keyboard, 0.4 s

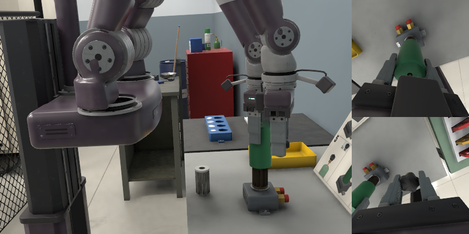R 200 262 745, 1 100 0, -36 1 -93, 37. L 203 301 947, 0 100 0, -59 0 -81, 57. Base. Camera 496, -1 24 97, 100 6 0

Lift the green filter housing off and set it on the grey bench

R> x10 L> r62 x10
